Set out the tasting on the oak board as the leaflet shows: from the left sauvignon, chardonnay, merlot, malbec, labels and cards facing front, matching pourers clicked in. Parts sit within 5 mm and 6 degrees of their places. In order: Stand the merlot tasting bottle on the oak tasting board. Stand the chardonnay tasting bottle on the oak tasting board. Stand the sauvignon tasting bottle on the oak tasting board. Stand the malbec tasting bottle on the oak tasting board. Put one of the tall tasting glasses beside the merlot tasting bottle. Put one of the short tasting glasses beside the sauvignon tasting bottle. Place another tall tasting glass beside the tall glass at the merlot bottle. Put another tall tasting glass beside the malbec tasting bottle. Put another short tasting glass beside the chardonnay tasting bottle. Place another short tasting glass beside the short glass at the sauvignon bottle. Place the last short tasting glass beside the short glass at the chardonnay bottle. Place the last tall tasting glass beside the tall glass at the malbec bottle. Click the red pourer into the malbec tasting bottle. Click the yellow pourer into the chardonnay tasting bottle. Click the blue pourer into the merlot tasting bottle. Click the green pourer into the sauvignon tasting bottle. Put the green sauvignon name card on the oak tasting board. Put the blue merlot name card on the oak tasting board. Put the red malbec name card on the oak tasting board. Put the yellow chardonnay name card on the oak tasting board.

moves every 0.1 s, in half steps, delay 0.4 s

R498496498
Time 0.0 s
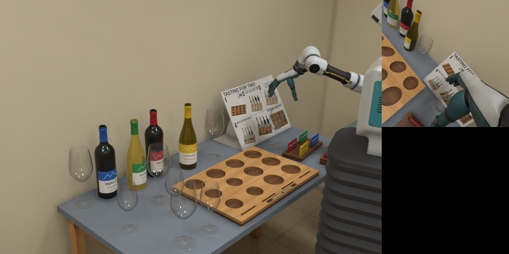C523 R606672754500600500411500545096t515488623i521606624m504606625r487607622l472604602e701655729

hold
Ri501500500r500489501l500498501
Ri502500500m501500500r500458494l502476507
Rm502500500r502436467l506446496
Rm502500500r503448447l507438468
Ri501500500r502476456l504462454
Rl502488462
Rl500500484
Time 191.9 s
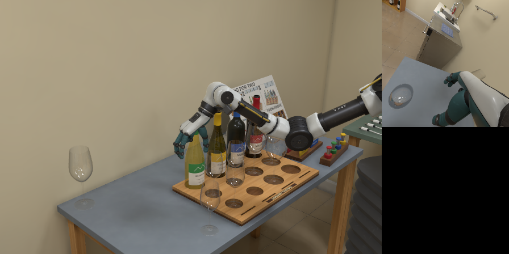C523 R502675616501600499409501458081t515499624i524595625m506595625r490540566l478539560e596661624

R492498497
hold
hold
hold
hold
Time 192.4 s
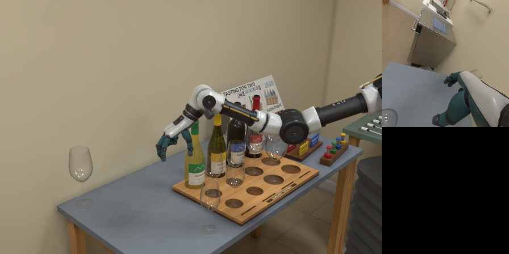C523 R490675610501600500405501468081t515499624i524595625m506595625r490540566l478539560e588649612

hold
R506496501
hold
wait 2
R502496498
B496498504
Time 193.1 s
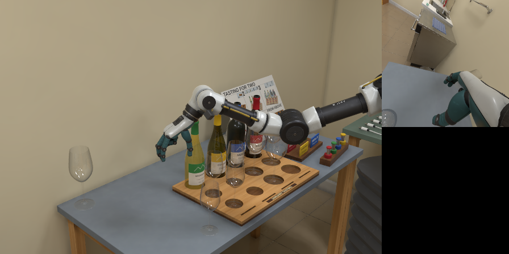C523 R490676610500600500405500468081t515499624i524595625m506595625r490540566l478539560e588649612

B487494510
B477489518
B469485525
B463482530
B457479534
B455478536
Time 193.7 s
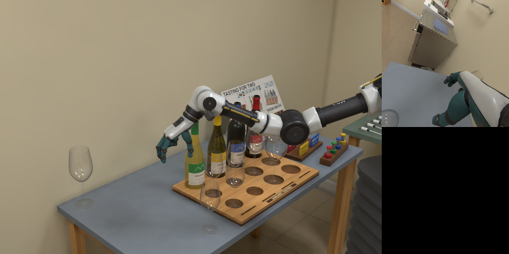C523 R491676608501600500406501466081t515499624i524595625m506595625r490540566l478539560e589649612

B453477538
B456478536
B459480533
B465483528
B472487522
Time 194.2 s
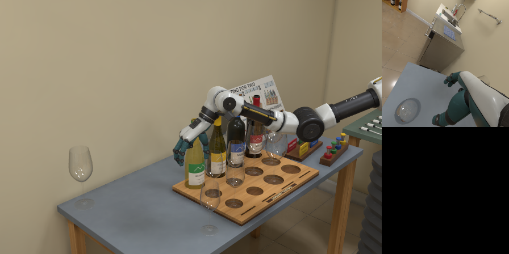C523 R506675603500600500411500454081t515499624i524595625m506595625r490540566l478539560e601649618

B481491515
B491496508
hold
hold
hold
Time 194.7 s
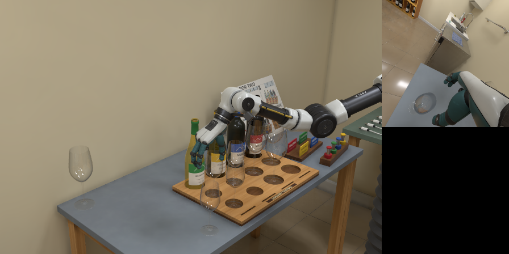C523 R519675599500600500416500445081t515499624i524595625m506595625r490540566l478539560e612649623

hold
hold
hold
hold
hold
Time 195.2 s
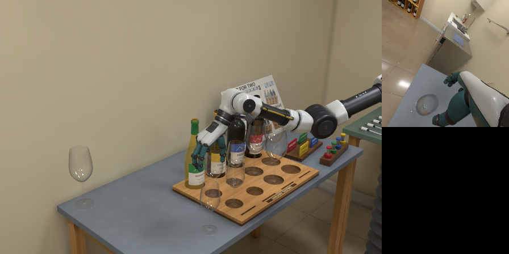C523 R519676597501600500417501444081t515499624i524595625m506595625r490540566l478539560e613649624

hold
hold
R502506498
R502518496
R503538494
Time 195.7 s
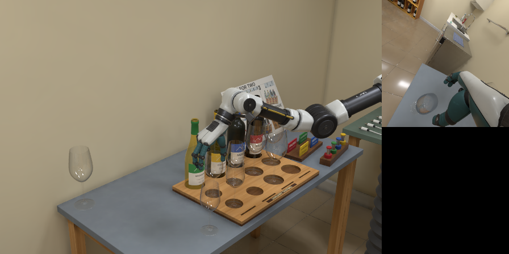C523 R519676598500600500417500444081t515499624i524595625m506595625r490540566l478539560e613649624

R503550494
R502546496
R502528498
R504512498
hold
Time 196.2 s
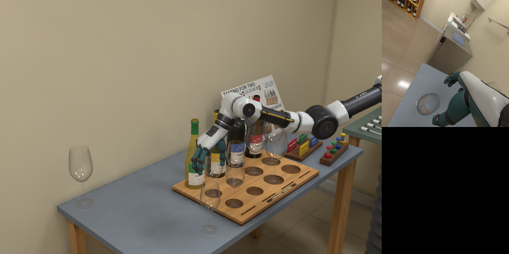C523 R519681597501600500417501444081t515499624i524595625m506595625r490540566l478539560e614650624

hold
hold
hold
R502504500
R504514500
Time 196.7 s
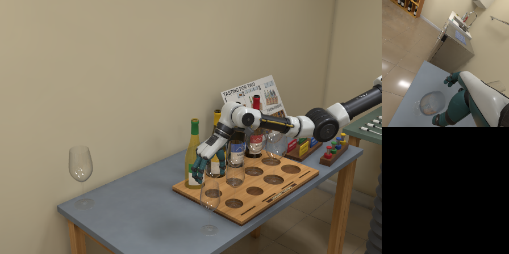C523 R519688597500600500417500444081t515499624i524595625m506595625r490540566l478539560e615652624

R504528502
R504540502
R504538500
R504532498
R504520498
R504514500
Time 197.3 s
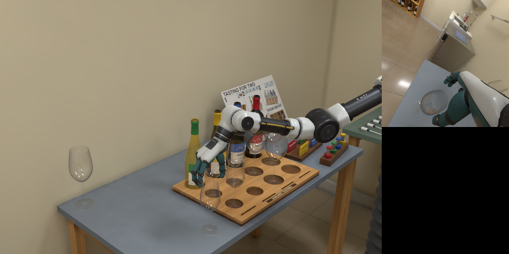C523 R519692597501600500417501444081t515499624i524595625m506595625r490540566l478539560e616653624

R504504500
hold
hold
hold
hold
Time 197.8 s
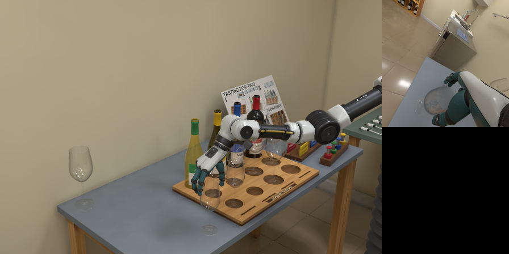C523 R519699597501600500417501444081t515499624i524595625m506595625r490540566l478539560e616654624

Rt500505500i500495500m500495500
hold
Ri500495500m500495500
Rt500504500i500495500m500495500
Rt500504500i500495500m500495500
Rt500504500i500495500m500495500
Rt500504500i500495500m500495500
Rt500504500i500495500m500495500
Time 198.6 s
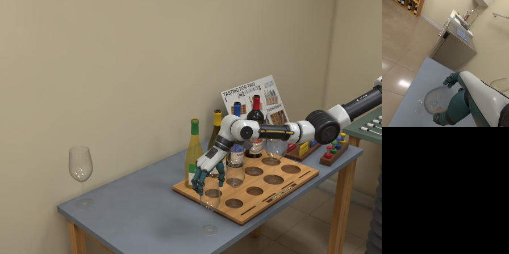C523 R519699597500600500417500444071t515503624i524590625m506590625r490540566l478539560e616655624

Rt500504500i500495500m500495500
Rt500504500i500495500m500495500
Rt500505500i500498500m500498500
Rt501517498i499493499m500493498r500501498l501501498
Rt502528496i499488499m500489497r500500497
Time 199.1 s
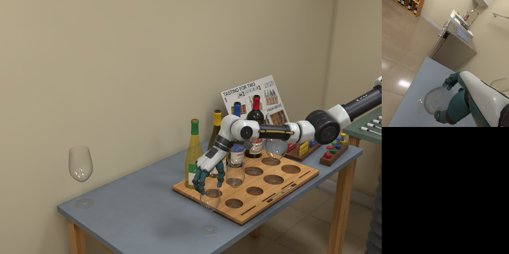C523 R519699597500600500417500444058t515509624i524582625m506582625r490540566l478539560e616655624

Rt502530495i499486498m500487496l501500497
Rt502530494i498484497m500484496r500500497l501500497
Rt502530494i498483497r500500497
R504492498r500500497l500500498
R504486498i498484498r500500497l500500498
R504474498
R504460500r500501497l500501498
R504442500
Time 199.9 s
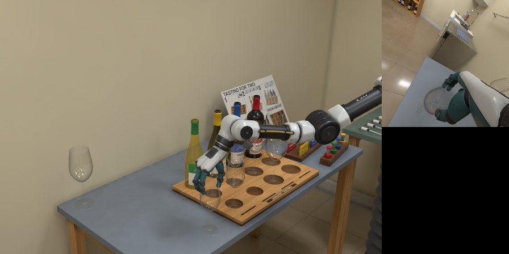C523 R519699597500600500417500444053t515511624i524580625m506580625r490540561l479540556e616654624

R504422500
R506404503500498500500r499501499l500501498
R510392505500496500500
R513386511500494500500
R518388518500492500500r500502499
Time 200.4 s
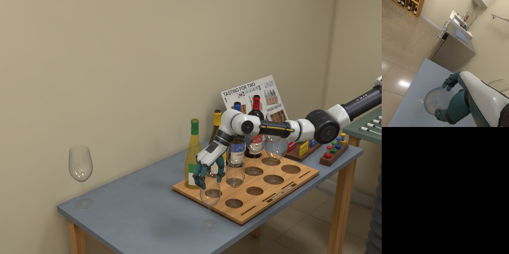C523 R519693597500600500417500444053t515511624i524580625m506580625r490541558l479540553e616654624

R525388529500488500500
R532396536500482500500
R541404547500476498500
R548412557500472498500
R557430566500468498500
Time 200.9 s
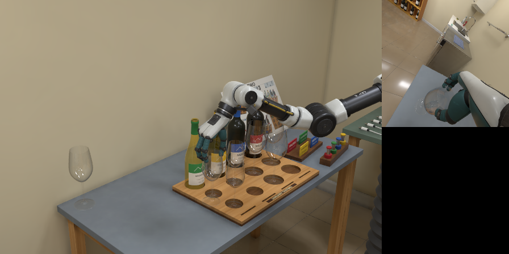C523 R520667600500600500419500441053t515511624i524580625m506580625r490542556l478541551e612647626

R562446575500464500500
R566464579500460500500
R568478584500460498500
R568492582500460498500
R568502582500460498500
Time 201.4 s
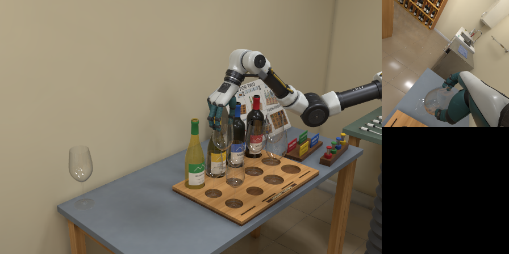C523 R530645612500600500433500426053t515511624i524580625m506580625r490543556l478541551e609643637

R568514580498460498500
R566528579498462498500
R564544577498464498500
R559560571498466498500
R550574558498472498500
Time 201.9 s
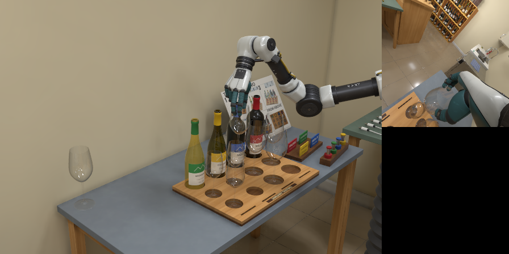C523 R547641632499600501462501408053t515511624i524580625m506580625r490543556l478541551e613643665

R540586544498478498500
R531596533500482500500
R522600524500488500500
R514594516500492500500
R509580509
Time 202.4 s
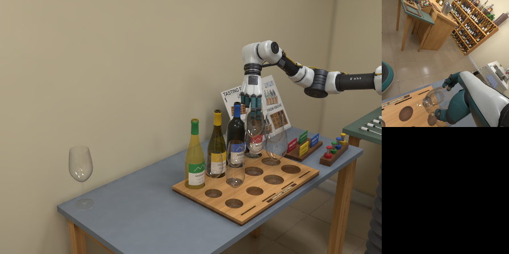C523 R561654651500600501491501400053t515511624i524580625m506580625r490543556l478541551e630636697

R506560503
R504536500
R502518498
R502506498
hold
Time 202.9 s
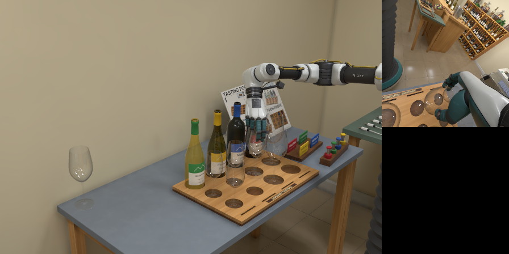C523 R566679657500600500502500400053t515511624i524580625m506580625r490543556l478541551e638631705

hold
hold
hold
R504500498
R504508498
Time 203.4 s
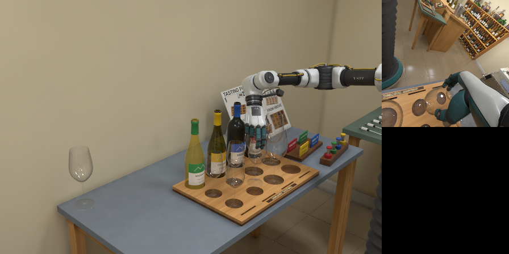C523 R566684657500600500502500400053t515511624i524580625m506580625r490543556l478541551e639634705

R506520499
R506530501
R504534500
R504530498
R502524496
R502522498
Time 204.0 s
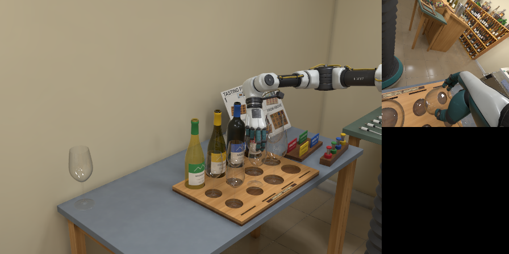C523 R567688657500600500502500400053t515511624i524580625m506580625r490543556l478541551e639635705

R502516498
R502512498
hold
hold
hold
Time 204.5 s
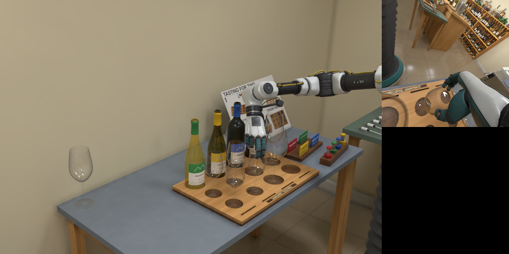C523 R567696657500600500502500400053t515511624i524580625m506580625r490543556l478541551e640641703

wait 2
Rt501516498i499492499m500493499
Rt501500500i500499500m500499500
Rt500498500i500502500m500502500
Rt500496500i500504500m500504500
R504498500t500491500i500511500m500511500r500499502l500499501
Rt500480498i500522499m500523499r500497503l501498505
Rt500483499i499516500m500518500r500498506l500499504
Rt500490500i499508500r500499504l500499503
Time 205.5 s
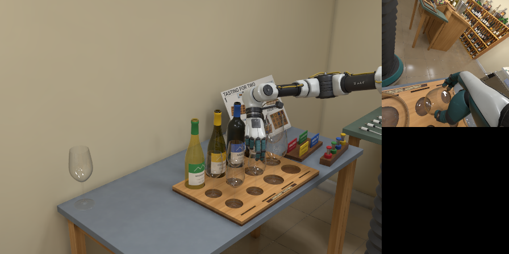C523 R567697657500600500502500400058t515509624i524581625m506581625r490543556l478541551e640643702

Ri500502500l500500502
Rr500500502
R500492498t500502501r500500502l501500502
R502482498r500500502
R500464498r500500502l500500502
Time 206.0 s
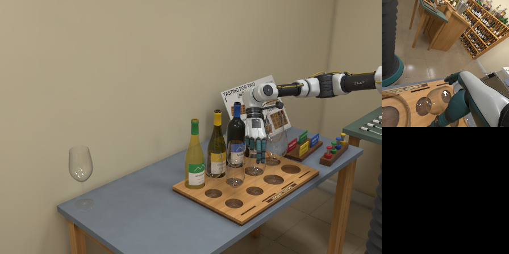C523 R567697657500600501502501400096t515489623i523602625m506603625r490541561l478540555e640642703

R500442500500502500500r500500502l500500502
R490428501500510500500r500500502
R478430502500522500500
R468440503500532500500
R461450504500538500500
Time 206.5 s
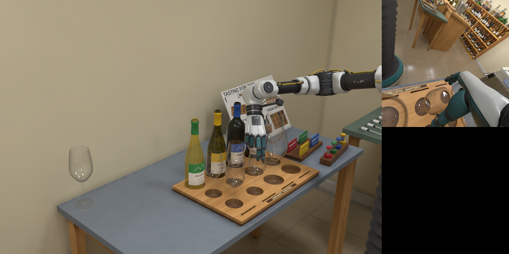C523 R567693657500600501501501400096t515492624i524603625m506603625r490541564l478539558e640640703

R457458506500540500500
R457464506500540502500
R457470504500540502500
R459472504500538500500
R457472504500540500500
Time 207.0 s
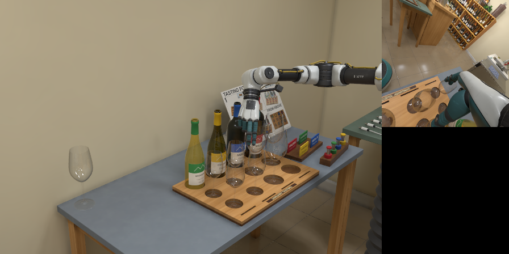C523 R559678658501600501478501402096t515491624i524603625m506603625r490541566l478539559e638632705

R457474504500540500500
R457476504500540502500
R459478504502538502500
R459478506502538500500
R459478506500540500500
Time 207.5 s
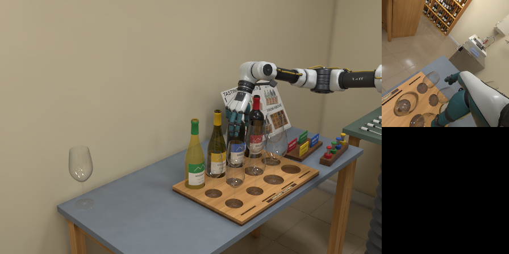C523 R548671660501600500446500416096t515491624i524603625m506603625r490541566l478539559e635637701

R459478504500540500500
R459476504502538502500
R459476504502538502500
R459476504502540500500
R459476506502540500500
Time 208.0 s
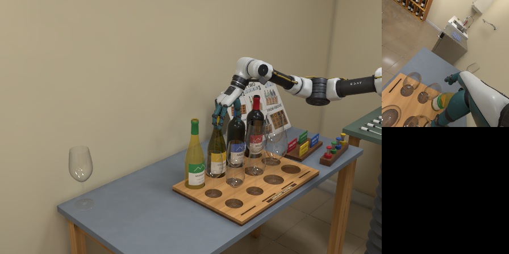C523 R537666662501600499420500440096t515491624i524603625m506603625r490541566l478539559e629645691

R457476506502538502500
R461478504502536502500
R468480503502532500500
R477484504502526500500
R486488503502516502500
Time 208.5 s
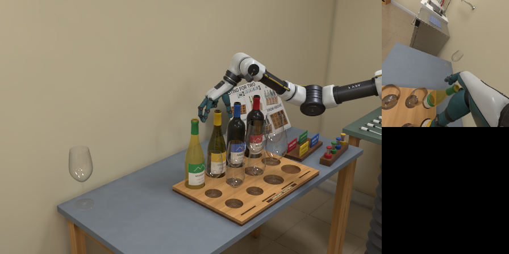C523 R525661663501600499404500471096t515491624i524603625m506603625r490541566l478539559e620648675

R494492501502508502500
hold
R502496498500502500500
R504496498
R504496498
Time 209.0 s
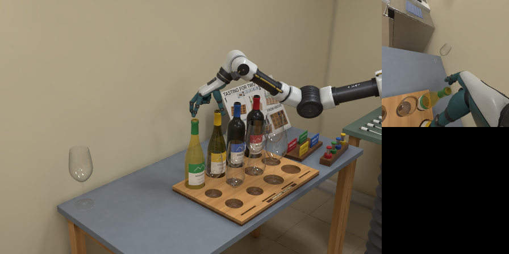C523 R518657664500600500400500493096t515491624i524603625m506603625r490541566l478539559e614645663

hold
B502500500
B505500499
B508501498
B512501497
B516501496
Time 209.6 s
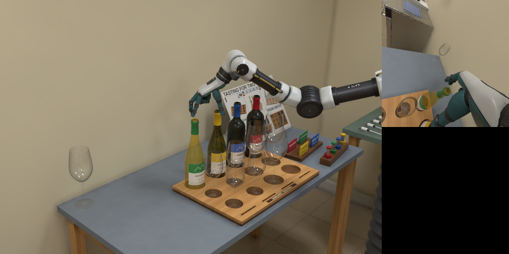C523 R518657664500600500400500494096t515491624i524603625m506603625r490541566l478539559e613645662

B519502495
B522502495
B526502494
B529502494
B532503493
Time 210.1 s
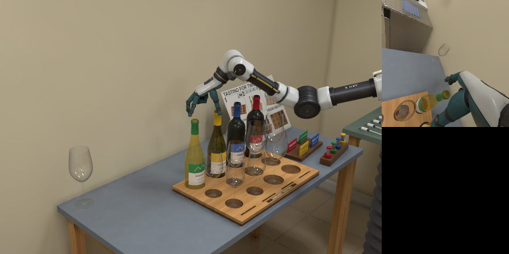C523 R514657663500600500400500495096t515491624i524603625m506603625r490541566l478539559e609645660

B534503492
B536503491
B539503491
B542503491
B544503490
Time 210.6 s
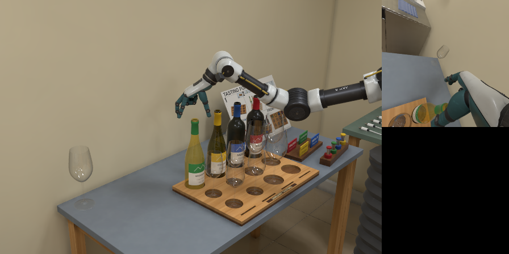C523 R504657659500600500400500497096t515491624i524603625m506603625r490541566l478539559e598645654

B545503490
B547503489
B548504489
B548504489
B549504489
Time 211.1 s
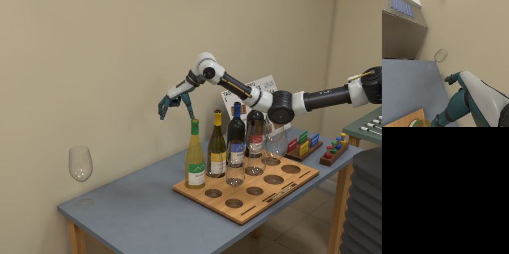C523 R487657654500600500400500501096t515491624i524603625m506603625r490541566l478539559e582645645

B551504488
B551503488
B550503488
B551504488
B550504489
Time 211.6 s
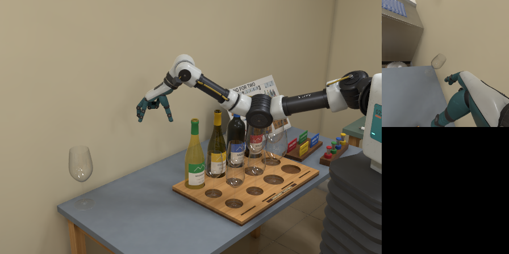C523 R468657649500600500400500505096t515491624i524603625m506603625r490541566l478539559e562645636

B549504489
B549504489
B547503489
B545503489
B545503489
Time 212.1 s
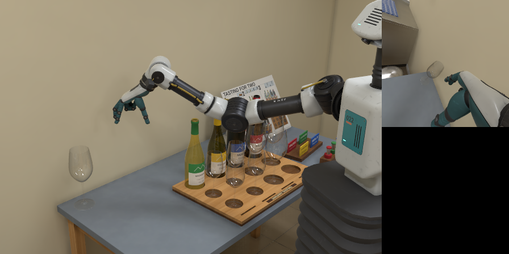C523 R446658644500600500400500510096t515491624i524603625m506603625r490541566l478539559e541645627

B541503491
B539503491
B538503491
B535503492
B532503493
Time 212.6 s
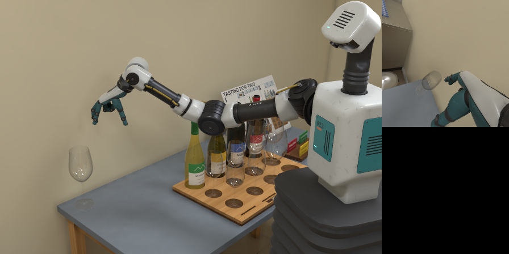C523 R427657641500600500401500514096t515491624i524603625m506603625r490541566l478539559e521645620

B528502494
B526502494
B523502494
B520501495
B516501497
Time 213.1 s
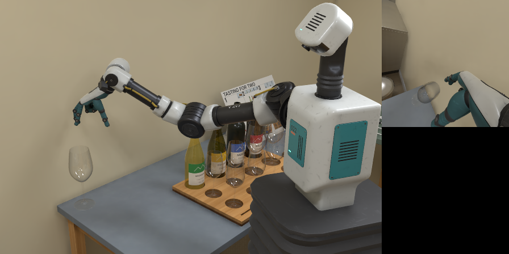C523 R412658639500600500401500517096t515491624i524603625m506603625r490541566l478539559e505645615

B512501497
B509501498
B506501499
hold
hold
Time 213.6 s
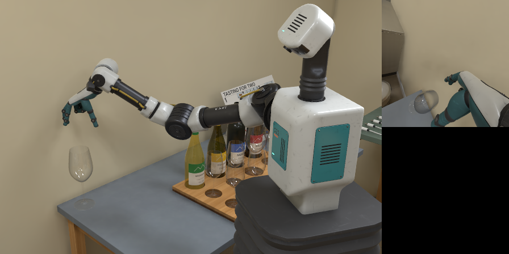C523 R403657638500600500402500519096t515491624i524603625m506603625r490541566l478539559e495645612

hold
hold
hold
hold
hold
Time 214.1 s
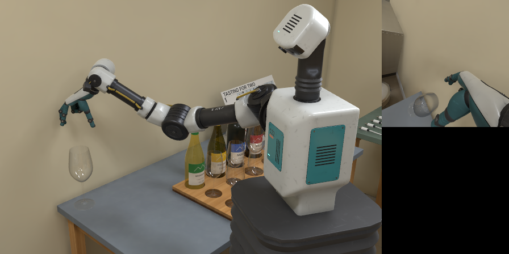C523 R401657637500600500402500519096t515491624i524603625m506603625r490541566l478539559e493645611

hold
hold
R500502502
R495514506
R495534506
